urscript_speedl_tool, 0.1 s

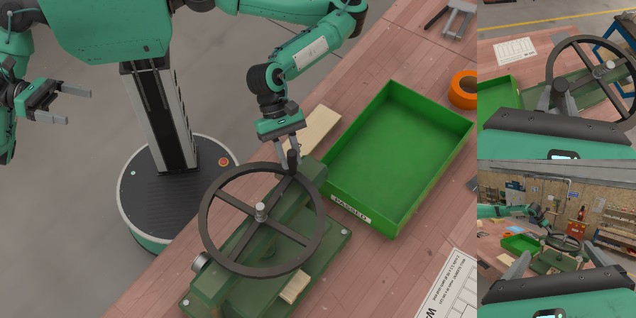R -467 1017 803, 96 7 -25, -21 -37 -91, 110. L 29 1163 715, 24 74 -63, -94 0 -35, 24. Camera 1530, -7 84 53, 100 8 0

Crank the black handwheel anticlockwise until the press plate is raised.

speedl(in_tool([0.004, 0.003, -0.013, 0.00, 0.00, 0.00]), a=5) # right
rq_move(0) # right
speedl(in_tool([-0.084, 0.224, -0.080, 0.00, 0.00, 0.00]), a=5) # left
rq_move(209) # left
